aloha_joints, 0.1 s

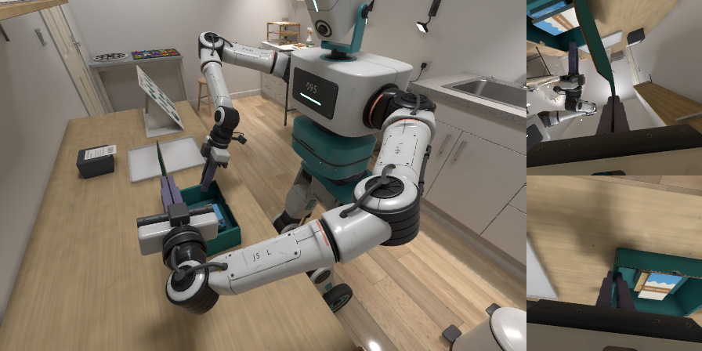R joints 107 26 -123 115 -114 61 -82, 483 -104 865, 42 0 -91, 1 100 0, 9. L joints 87 37 -106 53 13 76 63, 588 97 1069, -1 -100 0, 98 -1 18, 2. Torso joints 347. Base. Camera 579 553 1404, -35 -71 -61, -89 45 0
[1.510, 0.649, -1.853, 0.933, 0.230, 1.325, 1.096, 0.02, 1.868, 0.452, -2.149, 2.012, -1.998, 1.073, -1.422, 0.07, 0.347, 0.000, 0.000, 0.000]

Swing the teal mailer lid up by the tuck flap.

[1.461, 0.724, -1.764, 1.057, 0.149, 1.252, 0.704, 0.00, 1.865, 0.448, -2.150, 2.009, -2.000, 1.073, -1.421, 0.00, 0.348, 0.000, 0.000, 0.000]
